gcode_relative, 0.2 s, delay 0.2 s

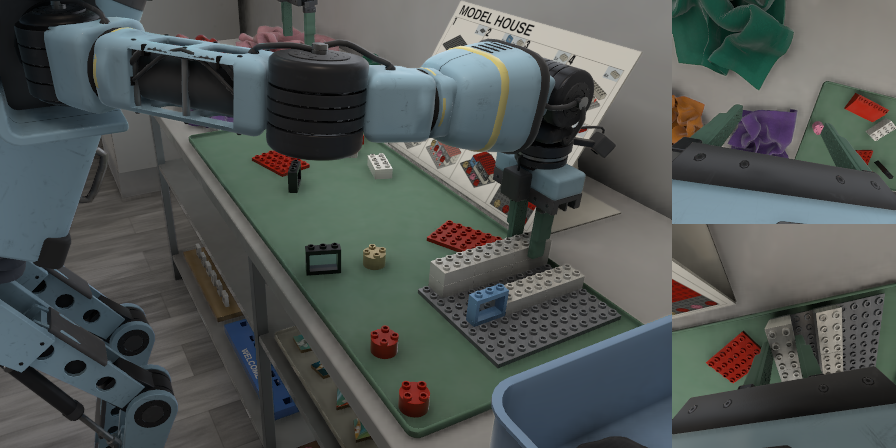R 571 -516 48, 1 1 -100, 2 -100 -1, 31. L 563 241 163, 0 0 -100, 0 -100 0, 110. Base. Camera 21 -1059 490, 38 78 -50, 90 -44 0

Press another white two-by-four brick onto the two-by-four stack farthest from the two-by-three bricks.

T1 G91 G1 X0.0 Y0.9 Z8.6 A0.0 B0.0 C0.0 S46.4
